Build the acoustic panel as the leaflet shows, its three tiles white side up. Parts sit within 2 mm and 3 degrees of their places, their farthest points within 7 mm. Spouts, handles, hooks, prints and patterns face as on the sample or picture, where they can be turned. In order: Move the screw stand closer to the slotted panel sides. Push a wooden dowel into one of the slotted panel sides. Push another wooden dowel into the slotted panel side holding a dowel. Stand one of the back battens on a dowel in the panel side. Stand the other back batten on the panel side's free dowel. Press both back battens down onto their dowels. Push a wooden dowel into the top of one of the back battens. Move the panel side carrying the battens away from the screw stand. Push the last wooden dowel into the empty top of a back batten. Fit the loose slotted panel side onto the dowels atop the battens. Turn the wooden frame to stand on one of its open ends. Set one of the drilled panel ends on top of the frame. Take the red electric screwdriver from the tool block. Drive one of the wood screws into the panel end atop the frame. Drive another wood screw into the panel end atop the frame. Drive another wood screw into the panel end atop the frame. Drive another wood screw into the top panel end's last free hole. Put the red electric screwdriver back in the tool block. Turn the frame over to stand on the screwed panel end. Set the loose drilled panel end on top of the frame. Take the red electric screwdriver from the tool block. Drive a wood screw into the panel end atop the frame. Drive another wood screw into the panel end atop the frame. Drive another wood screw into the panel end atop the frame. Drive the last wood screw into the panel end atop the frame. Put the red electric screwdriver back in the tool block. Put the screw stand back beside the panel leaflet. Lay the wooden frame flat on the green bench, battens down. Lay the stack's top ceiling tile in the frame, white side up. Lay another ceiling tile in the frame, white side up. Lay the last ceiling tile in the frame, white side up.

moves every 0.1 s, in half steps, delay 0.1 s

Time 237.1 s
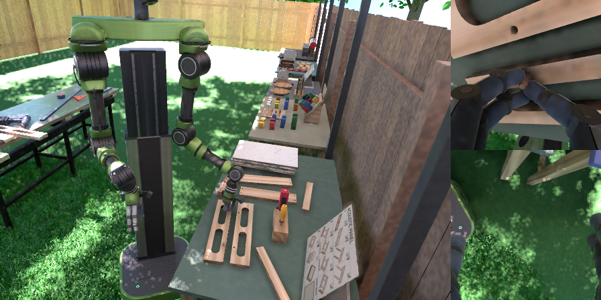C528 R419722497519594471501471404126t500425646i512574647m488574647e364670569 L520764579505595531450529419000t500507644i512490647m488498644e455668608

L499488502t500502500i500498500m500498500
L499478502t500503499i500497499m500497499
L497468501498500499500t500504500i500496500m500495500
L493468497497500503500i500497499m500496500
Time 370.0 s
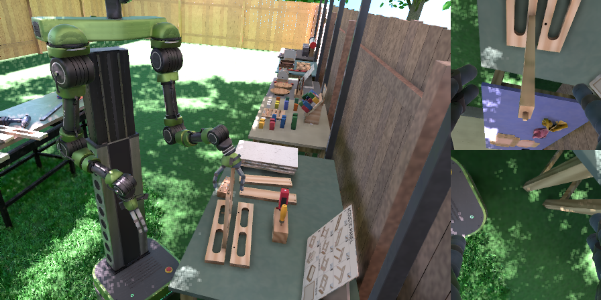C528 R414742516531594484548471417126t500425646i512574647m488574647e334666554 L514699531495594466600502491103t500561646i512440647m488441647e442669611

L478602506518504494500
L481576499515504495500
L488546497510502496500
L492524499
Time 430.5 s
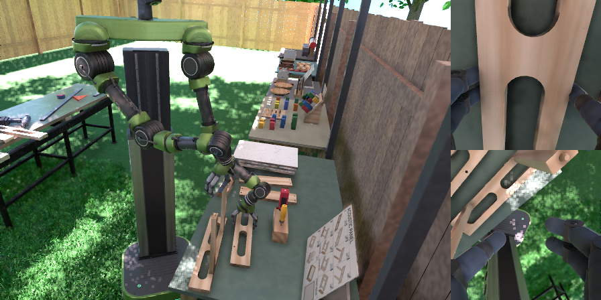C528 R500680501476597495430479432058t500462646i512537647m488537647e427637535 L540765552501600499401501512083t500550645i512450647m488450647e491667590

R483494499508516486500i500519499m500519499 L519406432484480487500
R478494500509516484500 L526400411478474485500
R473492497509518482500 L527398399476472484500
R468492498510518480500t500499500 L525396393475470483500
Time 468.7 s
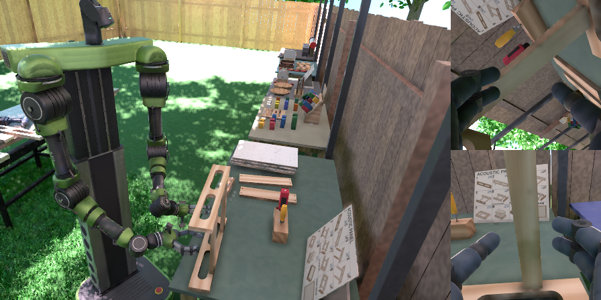C528 R484732480599499484484500401055t500464645i512535646m488535646e355690498 L490736538598514515479566572054t500536645i512465646m488465646e421688596

R503498499 L504498521547526491500
R503498499 L502496520547526491500
R503498499 L501494520547524491500
R502500501 L499492519547524491500
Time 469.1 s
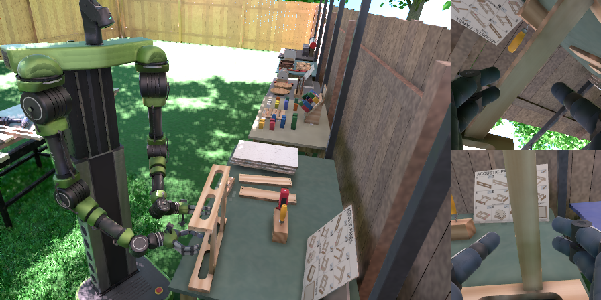C528 R484731480599499484484500401055t500464645i512535646m488535646e356689498 L491736541600507504493547588054t500536645i512465646m488465646e420688600

R502500501 L499490519548524489500
L496488520548522489500
R502498501 L496486520548522489500
R502498501 L499482517546520489500
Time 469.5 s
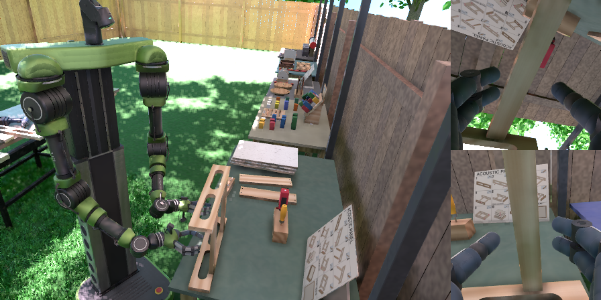C528 R485732480599499484484500401055t500464645i512535646m488535646e356689498 L492734543600502493506524597054t500536645i512465646m488465646e420687604

L505480515543518490500
R502498501 L521484507532512491500
L532490502
L529494497508504497500
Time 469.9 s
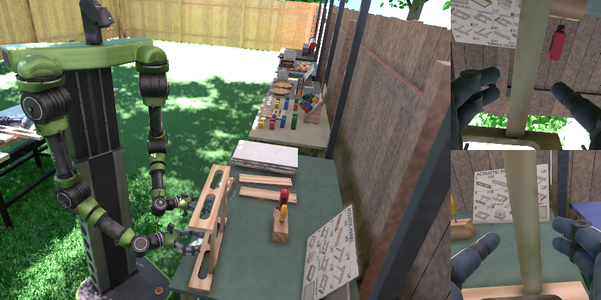C528 R485731480599499484484500401055t500464645i512535646m488535646e357689497 L493732545599500485515502599054t500536645i512465646m488465646e418686607

hold
L507498499
hold
hold
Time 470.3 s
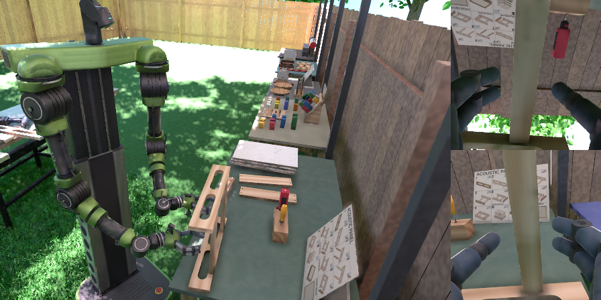C528 R486732480599499484484500401055t500464645i512535646m488535646e357689497 L496731544599500483517500599054t500536645i512465646m488465646e417686606

hold
R516498498 L516498498
R535498495499500502500 L535498495
R553498492 L552498493
R560498490 L562498491
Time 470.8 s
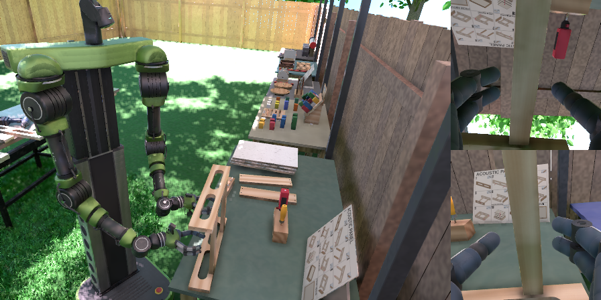C528 R488731480599499484484500401055t500464645i512535646m488535646e361689496 L499731544599499483517500599054t500536645i512465646m488465646e416687604

R560498490 L562498491
R553498492 L555498492
R537498494 L536498496
hold
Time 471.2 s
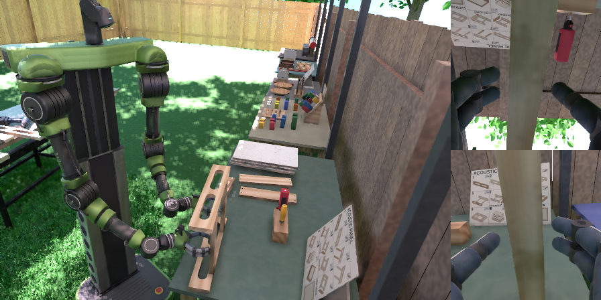C528 R498731478599500484484500401055t500464645i512535646m488535646e370687493 L509731542599500483517500599054t500536645i512465646m488465646e414688599

hold
hold
hold
hold
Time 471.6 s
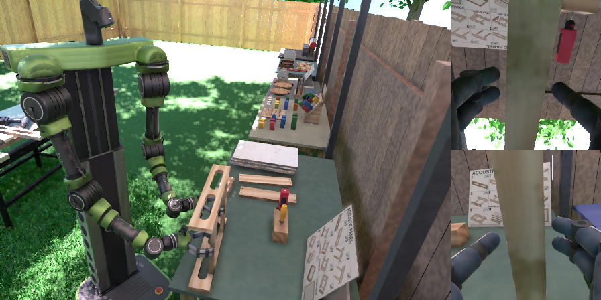C528 R499731478599500484484500401055t500464645i512535646m488535646e371687493 L510731542599500483517500599054t500536645i512465646m488465646e414688598

Rt500508500i500492500m500492500 Lt500492500i500508500m500508500
Rt500512500i500489500m500488500 Lt500488500i500512500m500512500
Rt500512500i500488500m500488500 Lt500488500i500512500m500512500
Rt500504500i500497500m500497500 Lt500496499i500503499m500503499
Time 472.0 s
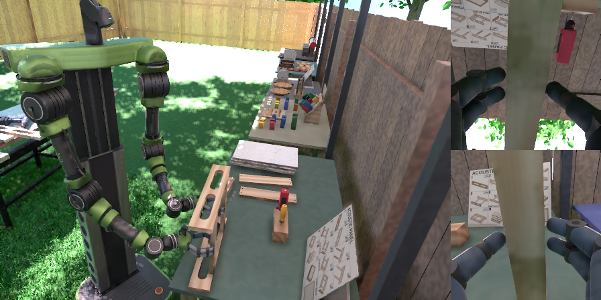C528 R499731478599500484484500401036t500473645i512526646m488526646e371687493 L510731542599500483517500599036t500527645i512474647m488474647e414688598

Rt500517494i500487496m500487496 Lt500483494i500514496m500514496
Rt500533484i500475490m500475490 Lt500467484i500526490m500526490
Rt500541476i500467485m500467485 Lt500460476i500534485m500534485
Rt500539477 Lt500461477
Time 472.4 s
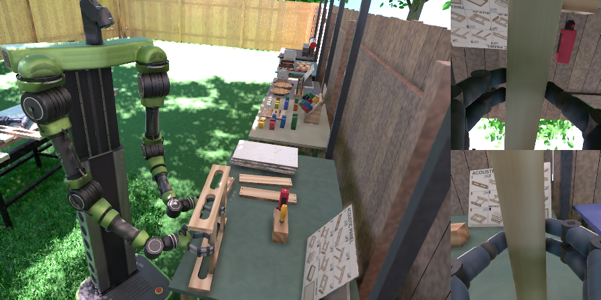C528 R500731478599500484484500401031t500476644i512525645m488525646e371687493 L510731542599500483517500599031t500524644i512475646m488475646e414688598

Rt500539477i500466485m500466485 Lt500461478i500534485m500534485
Rt500539478
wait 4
L496498498
hold
L496498498500498500500
hold
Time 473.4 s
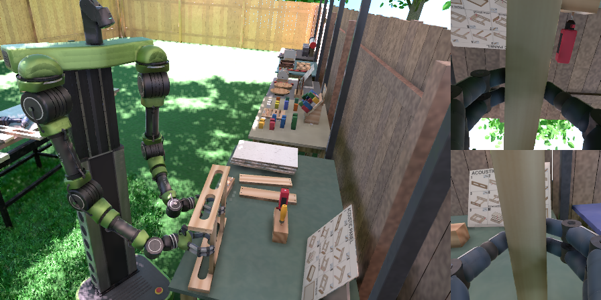C528 R499731478599500483483500401031t500477644i512525645m488525646e371687493 L510731542599500483517500599031t500523643i512475646m488475646e414688598

hold
hold
R496480500498500499500 L498484499
R495462502496502500500 L498472499496500500500
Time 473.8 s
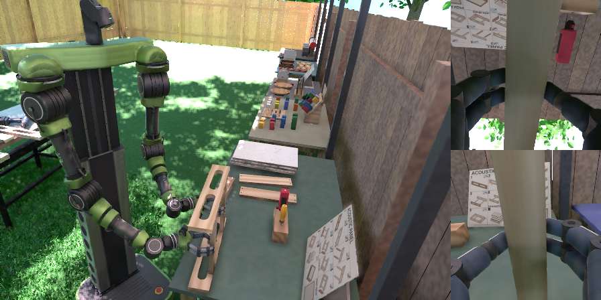C528 R499731478599500483483500401031t500477644i512525645m488525646e371687493 L510731542599500483517500599031t500523643i512475646m488475646e415688598

R495436502487504501500 L503464497488504502500
R491416505479506504500 L508464497480508502500
R489396506470510505500 L514466493470512505500
R490384509465512507500 L518468488465514507500
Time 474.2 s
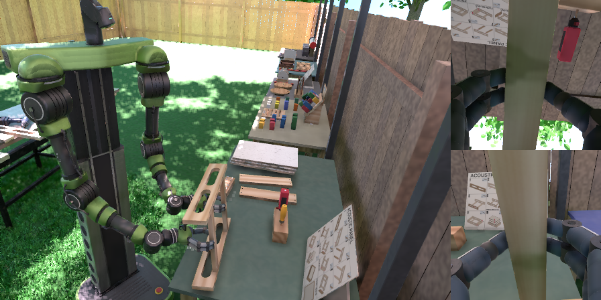C528 R499721478598501480481491402031t500477644i512525645m488525646e363689496 L511727542598500480520508598031t500523643i512475646m488475646e412687601

R492378508459514509500 L523472481459514509500
R496376509457516510500 L525474476459516511500
R502380512457516510500 L527478472458516513500
R505386515457516510500 L528480468458518513500
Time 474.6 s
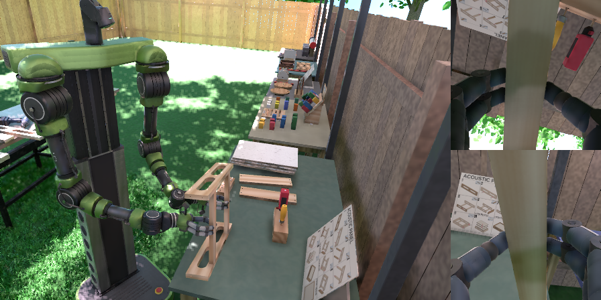C528 R498704479596501473474470408031t500477644i512525645m488525646e357689498 L515724539596500473526529592031t500523643i512475646m488475646e409686602

R508392516459516511500 L529484467458516513500
R511398520458518513500 L530488465458518513500
R515406521459518516500 L529492460459518516500
R519412523459518516500 L530498458459518516500
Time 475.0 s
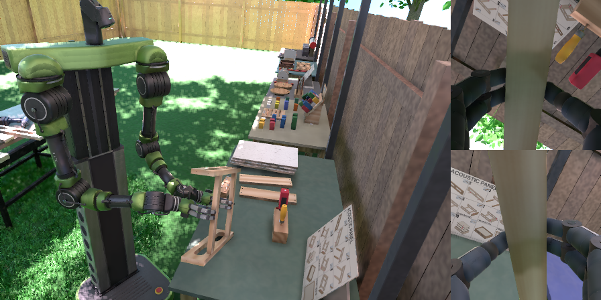C528 R500689481594500465470449419031t500477644i512525645m488525646e357689499 L520722534594500465530550581031t500523643i512475646m488476646e407686600

R522420524460518518500 L527502455460516518500t500462479i500535484m500534485
R526428526460518518500 L526506452460516518500
R528436527460518518500 L524508452460518518500
R530446527462518519500 L522512453462518519500
